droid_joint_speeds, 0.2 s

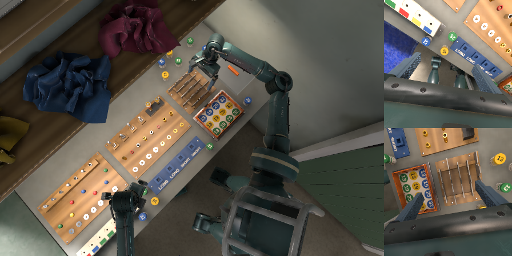R joints 70 80 -54 80 -76 97 -64, 441 -484 184, 14 35 -93, 92 -39 -1, 110. L joints 108 26 -91 89 106 -97 64, 472 90 231, 0 0 -100, 0 -100 0, 110. Torso joints 277. Base. Camera 292 -33 1239, 9 -21 -97, -93 -38 0

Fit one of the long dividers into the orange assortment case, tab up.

[-0.08, -0.01, -0.05, 0.07, -0.10, -0.08, 0.02, 0.36, 0.00, 0.00, 0.00, 0.00, 0.00, 0.00, 0.00, 0.00, 0.000, 0.000, 0.000, 0.00]
